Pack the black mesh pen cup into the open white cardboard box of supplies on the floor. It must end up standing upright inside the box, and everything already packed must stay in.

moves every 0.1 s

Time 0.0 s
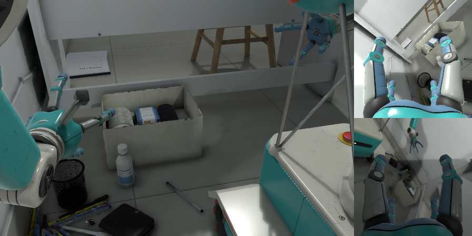C532 R581567458417511445444485581126t500427623i572500623m500572623r428500623e650523431 L450577372500521598600492502126t500573623i573500623m500427623r427500623e466503288

R500499500 L500499500
R500502499e496508496 L500502499
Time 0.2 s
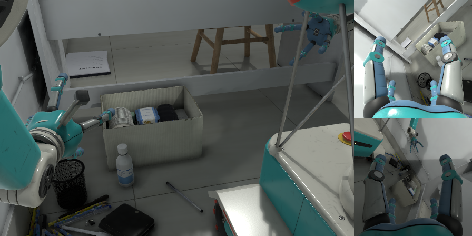C532 R581567459417511445444485581126t500427623i572500623m500572623r428500623e650523431 L450577372500521598600492502126t500573623i573500623m500427623r427500623e466503288

R500509498e492521489 L501509498e493504505
R500515498499500500500e491531487 L501514498499500500500e489507508
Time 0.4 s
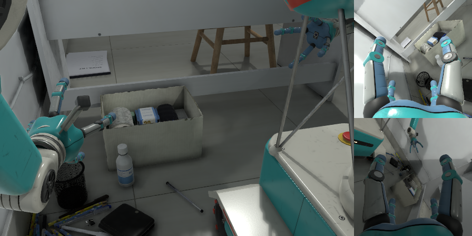C532 R581570458417511445444486581126t500427623i572500623m500572623r428500623e648527429 L450580372500521598600492502126t500573623i573500623m500427623r427500623e465504289

R500513500e491529489 L500512500500500500500e489508508
R500504501501500500500e491518491 L500505502e492505506
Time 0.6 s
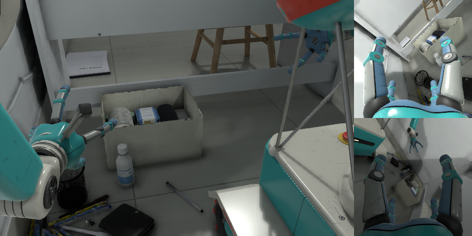C532 R581573458417511445444486582126t500427623i572500623m500572623r428500623e646534427 L450582372499521598600491502126t500573623i573500623m500427623r427500623e463505291

Re493506495
R500497500
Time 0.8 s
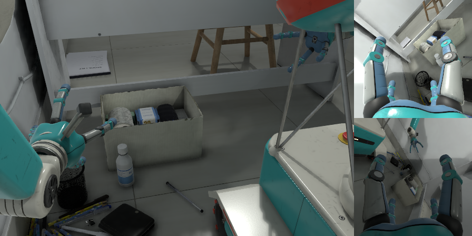C532 R581572458417511445444485581126t500427623i572500623m500572623r428500623e645535425 L450582372499521598600492502126t500573623i573500623m500427623r427500623e462505291

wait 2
L500499500t500497500i497500500m500503500r503500500
Lt500493500i492500502m500502500r508500502
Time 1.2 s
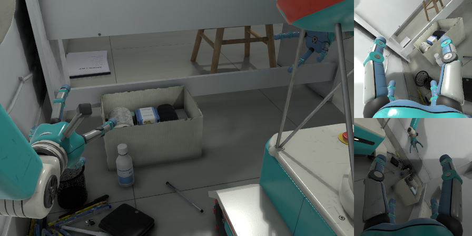C532 R581573458417511445444485581126t500427623i572500623m500572623r428500623e645535425 L450582372499521598600492502126t500572623i572500623m500428623r428500623e462505291

Lt500493500i478500505m500502499r522500505
Lt500495500i478500505m500504500r522500505
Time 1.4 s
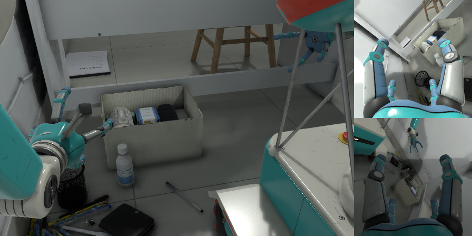C532 R581573458417511445444485581126t500427623i572500623m500572623r428500623e645535425 L450582372499521598600491502124t500567623i565500625m500430623r435500625e462505291

Li478500503m500505500r522500503
Li479500501m500505500r521500501
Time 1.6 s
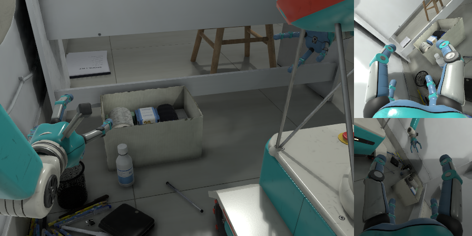C532 R581573458417511445444485581126t500427623i572500623m500572623r428500623e645535425 L450582372499521598600491502119t500565623i551500628m500433623r449500628e462505291

Li480500500r520500500
Li483500500r517500500
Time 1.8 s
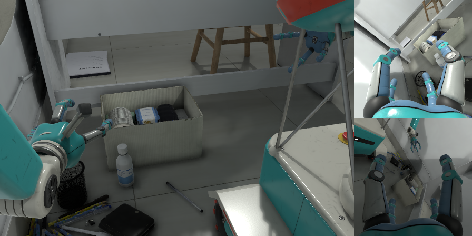C532 R581573458417511445444485581126t500427623i572500623m500572623r428500623e645535425 L450582372499521598600491502116t500565623i539500628m500435623r461500628e462505291

Li484500499r516500499
Li484500498r516500498
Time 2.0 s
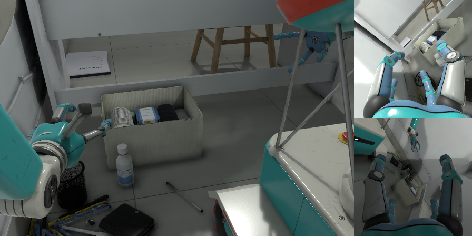C532 R581573458417511445444485581126t500427623i572500623m500572623r428500623e645535425 L450582372499521598600491502115t500565623i530500628m500436623r470500628e462505291

Li484500497r516500497
Li485500497r515500497
